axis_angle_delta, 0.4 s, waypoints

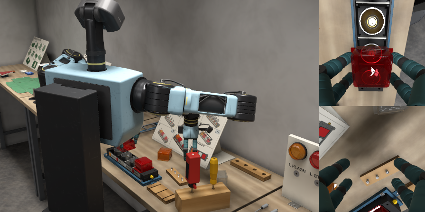R 387 -203 966, 0 0 -100, -91 -41 0, 66, tips 19 -41 131, 19 41 131, -19 41 131, -19 -41 131. L 336 92 973, -1 0 -100, -92 40 1, 52, tips 19 34 131, 19 -34 131, -19 -35 131, -19 34 131. Base. Camera -893 -786 1666, 82 47 -33, 49 -87 -1

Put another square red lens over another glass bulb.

right position: 0.0 0.0 0.0; gripper: 6.6; thumb: 0.0 0.0 0.0; index: 0.0 0.0 0.0; middle: 0.0 0.0 0.0; ring: 0.0 -0.1 0.0
left position: -0.1 0.0 -2.7; gripper: 3.7; thumb: 0.0 -1.3 -0.2; index: 0.0 2.1 -0.4; middle: 0.0 2.1 -0.4; ring: 0.0 -2.0 -0.4
base: 0.0 0.0 0.0
